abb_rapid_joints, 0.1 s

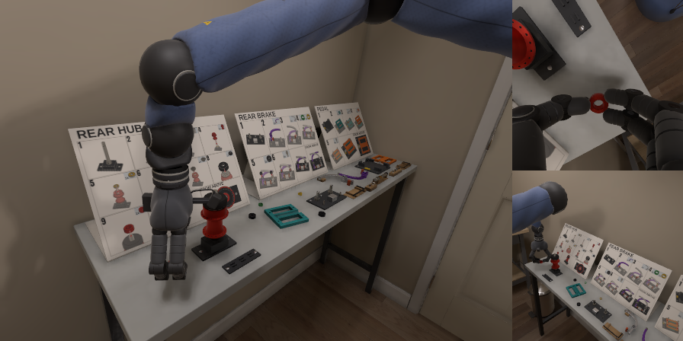R joints 110 27 -125 94 -63 16 37, 831 -160 46, 0 1 -100, -48 88 1, 17, tips 0 -21 158, 15 18 160, -15 19 160. Torso joints 674. Base. Camera 548 162 421, 34 -86 -38, -92 -39 7
MoveAbsJ [110.1,26.5,-124.8,93.8,-63.0,16.0,37.2], vmax, fine, tool0;
g_MoveTo 16.8;
Set_thumb [0.0,-21.0,157.8];
Set_index [15.2,18.0,160.0];
Set_middle [-15.2,18.6,160.2];
Set_torso [674.1];
Set_base [0.0,0.0,0.0];

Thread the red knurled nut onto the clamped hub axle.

MoveAbsJ [113.1,26.5,-125.6,94.4,-63.7,18.4,18.8], vmax, fine, tool0;
g_MoveTo 1.9;
Set_thumb [0.0,-14.4,155.0];
Set_index [15.2,12.0,157.0];
Set_middle [-15.2,11.6,157.0];
Set_base [0.0,-0.1,0.0];
